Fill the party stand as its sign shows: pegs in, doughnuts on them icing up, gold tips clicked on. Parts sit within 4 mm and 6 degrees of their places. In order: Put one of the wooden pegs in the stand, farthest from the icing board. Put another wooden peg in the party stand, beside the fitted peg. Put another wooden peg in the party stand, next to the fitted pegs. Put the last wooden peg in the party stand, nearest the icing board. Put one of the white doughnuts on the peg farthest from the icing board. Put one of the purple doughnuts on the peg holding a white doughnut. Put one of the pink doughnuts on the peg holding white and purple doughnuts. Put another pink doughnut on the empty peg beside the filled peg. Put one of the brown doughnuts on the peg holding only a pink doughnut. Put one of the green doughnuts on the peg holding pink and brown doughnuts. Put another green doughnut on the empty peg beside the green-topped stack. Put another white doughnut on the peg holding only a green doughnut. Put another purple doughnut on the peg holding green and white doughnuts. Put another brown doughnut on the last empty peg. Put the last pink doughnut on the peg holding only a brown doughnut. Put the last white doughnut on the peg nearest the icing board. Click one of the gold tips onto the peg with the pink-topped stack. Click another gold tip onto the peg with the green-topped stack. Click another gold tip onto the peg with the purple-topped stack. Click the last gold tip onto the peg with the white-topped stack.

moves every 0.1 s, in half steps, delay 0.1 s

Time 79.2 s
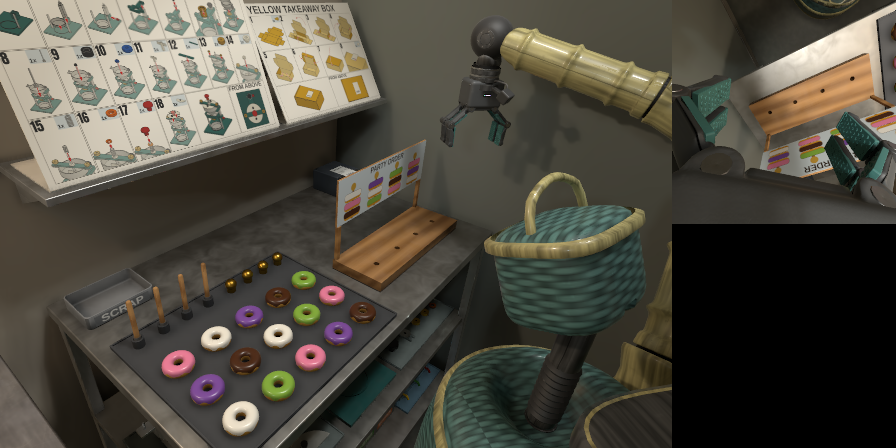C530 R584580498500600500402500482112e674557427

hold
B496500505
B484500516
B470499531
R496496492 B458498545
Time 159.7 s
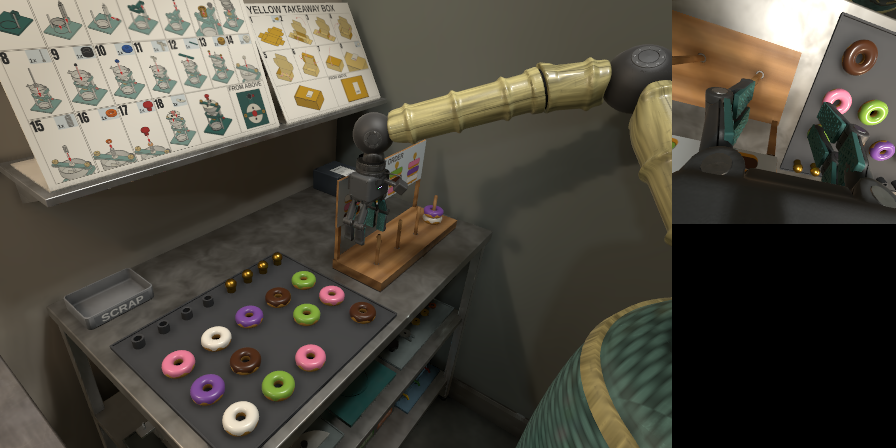C530 R520626468500600500437500423074e635533449

R437550423e431504497
R443556432e432510498
R452564441e436516500
R468560459e450518504
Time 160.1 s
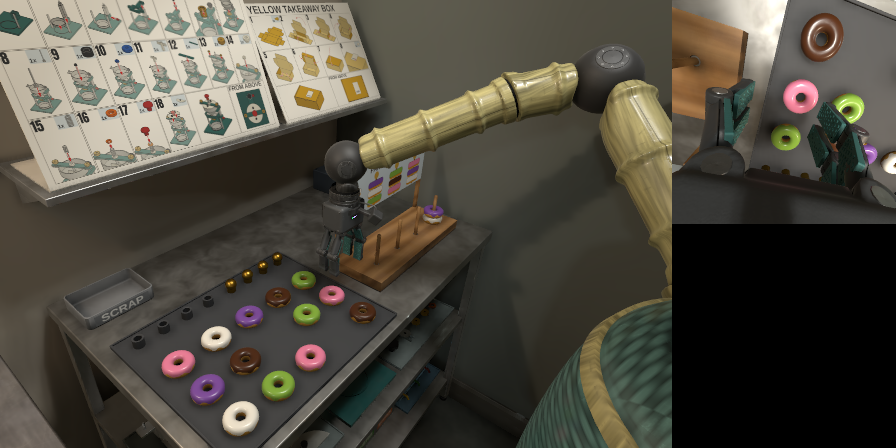C530 R507637452500600500437500423074e619533448

R482548480e469516505
R493530493e486512505
R500512497e498506503
Re502502501
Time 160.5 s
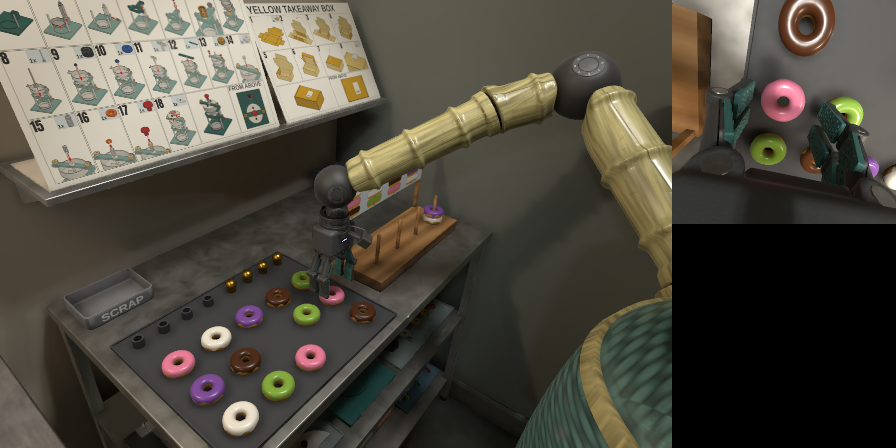C530 R503647448500600500437500423074e611537448

hold
hold
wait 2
R502500501
hold
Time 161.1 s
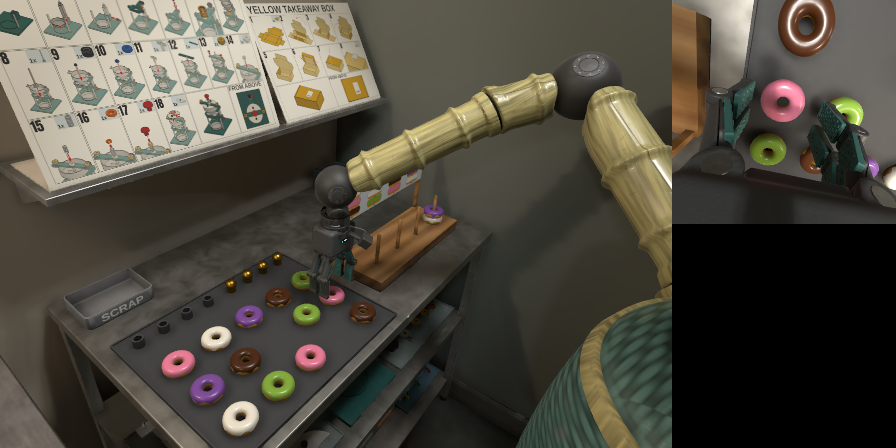C530 R503647448500600500437500422074e611537448

hold
hold
R500518500
R500536500
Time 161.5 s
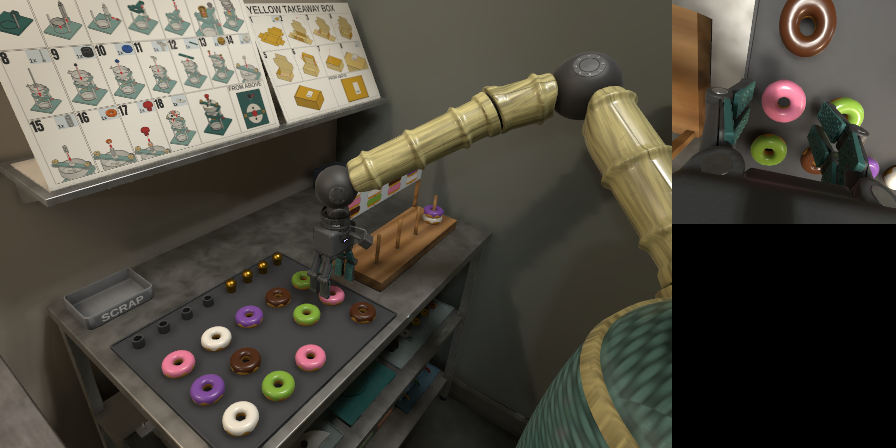C530 R503647448499600500437499422074e612537449

R500540500e489518509
R500532500e491518509
R500516500e495508504
Re499504502
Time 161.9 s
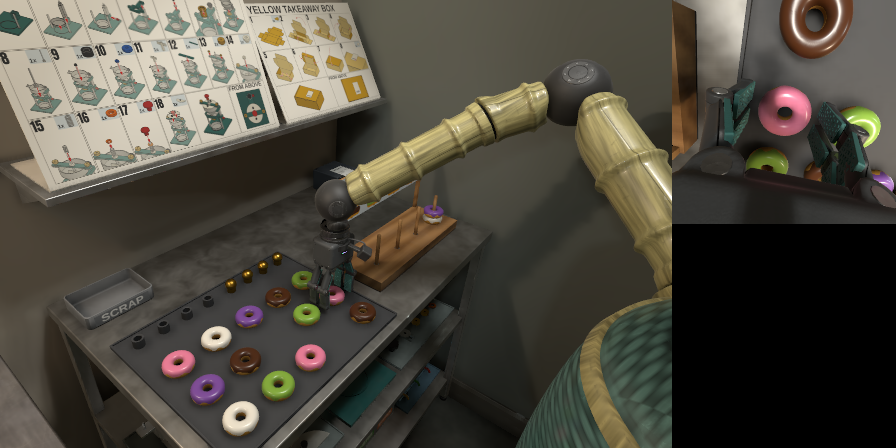C530 R503655448500600500437499422074e609540450

hold
hold
R500500500500500500474
hold
hold
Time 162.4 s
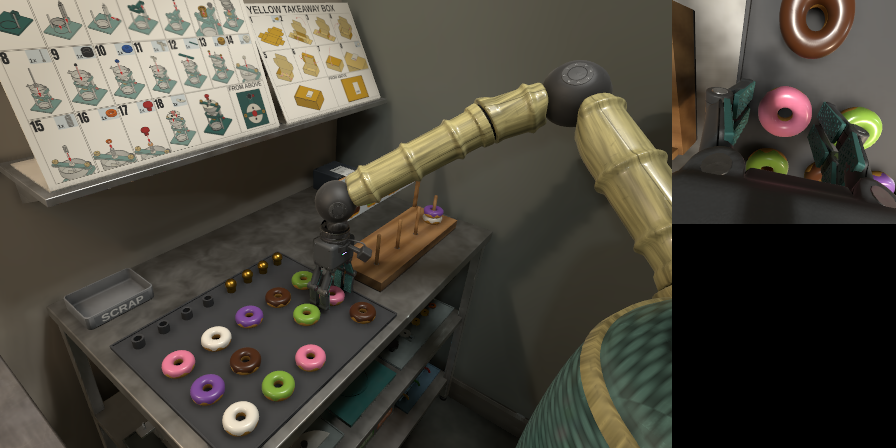C530 R503655448500600500437500422074e609541450

hold
hold
hold
R501498498
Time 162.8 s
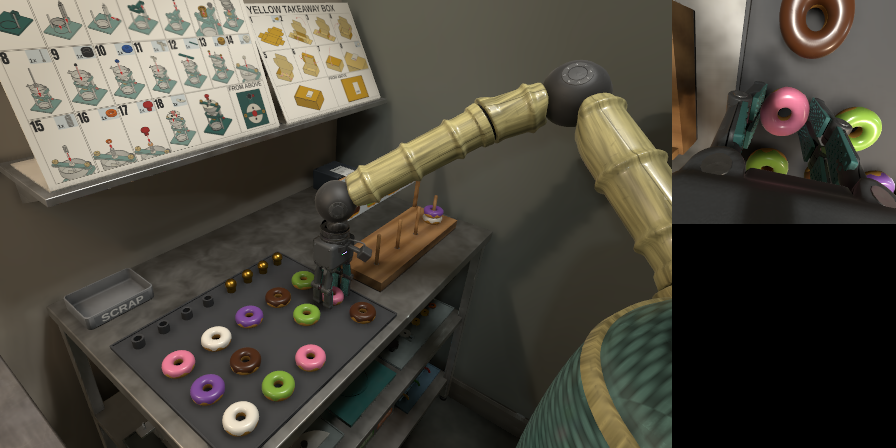C530 R503655448500600500437500422050e609541450

R501482498
R502462501
R506436509e524476490
R515420521e539472491
